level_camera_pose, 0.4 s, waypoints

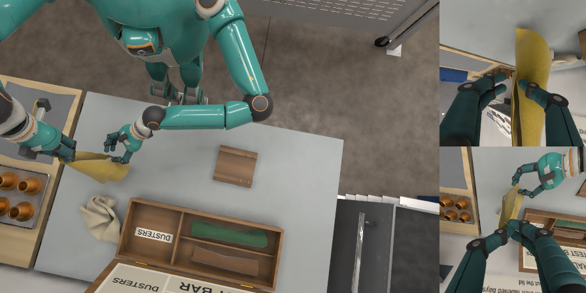R -377 595 81, -4 98 -19, 100 4 0, 0, tips 0 -5 144, 12 0 146, -12 3 146. L -357 818 114, -74 57 -36, 44 0 -90, 20, tips 0 19 145, 12 -18 147, -12 -18 147. Base. Camera 1804, 0 99 17, 100 0 0
R406649270496598481600504500000t500500500i500500500m500500500 L411704279426557464544500410020t500500500i500500500m500500500 B500500500

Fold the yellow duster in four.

R406649270496598480600504501000t500523486i500481488m500481489 L408704278426557464544500410020
